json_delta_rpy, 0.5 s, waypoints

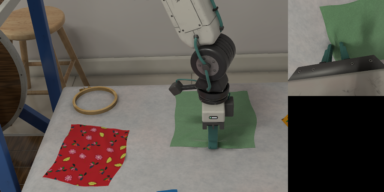R 833 -242 543, 0 0 -100, 3 100 0, 24. Camera 796 -1095 1251, -11 82 -56, 99 8 -8

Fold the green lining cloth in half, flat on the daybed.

{"arm": {"position": {"x": -1.1, "y": -0.6, "z": -3.2}, "rotation": {"roll": 0.0, "pitch": -0.1, "yaw": -0.5}, "grip": 0.08}}
